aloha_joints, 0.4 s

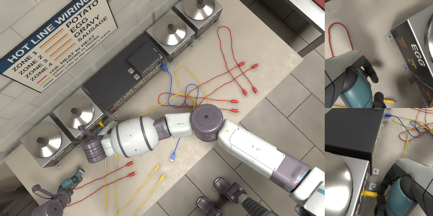R joints 90 0 -85 59 -131 97 -8, 835 126 37, 40 24 -88, -20 -92 -34, 0, tips 22 48 133, 27 67 136, 9 55 91. L joints 89 60 -84 84 -76 60 -76, 762 322 85, 8 -89 -45, -12 -46 88, 14, tips 24 -34 133, 26 -83 135, 8 -54 93. Torso joints 500. Base. Camera 539 7 1260, 13 -12 -98, -73 -68 -2
[1.548, 1.048, -1.459, 1.461, -1.331, 1.042, -1.321, 0.12, 0.024, -0.034, 0.133, 0.026, -0.083, 0.135, 0.008, -0.054, 0.093, 1.575, -0.004, -1.492, 1.034, -2.279, 1.685, -0.141, 0.00, 0.022, 0.048, 0.133, 0.027, 0.067, 0.136, 0.009, 0.055, 0.091, 0.500, 0.000, 0.000, 0.000]

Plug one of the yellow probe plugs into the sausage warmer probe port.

[1.546, 1.044, -1.459, 1.453, -1.330, 1.043, -1.324, 0.11, 0.024, -0.034, 0.133, 0.025, -0.082, 0.135, 0.008, -0.054, 0.093, 1.579, -0.015, -1.493, 1.000, -2.279, 1.671, -0.158, 0.00, 0.025, 0.051, 0.129, 0.029, 0.063, 0.131, 0.009, 0.054, 0.090, 0.500, 0.000, 0.000, 0.000]
